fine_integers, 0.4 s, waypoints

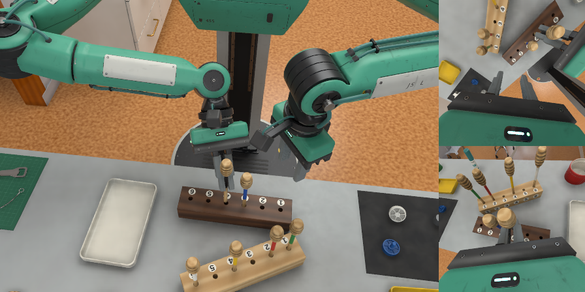R 558 15 127, 67 23 -71, 33 -94 0, 7. L 555 135 213, -1 0 -100, -83 -55 1, 40. Camera 960 53 786, -60 -8 -80, -12 99 0
55787,1482,12722,-27572,-4654,-11347,693,55452,13461,21289,27592,-14817,-179,3961

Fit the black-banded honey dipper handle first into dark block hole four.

55794,1668,11947,-27531,-4653,-11295,0,55452,13483,21289,27490,-15000,-57,3961
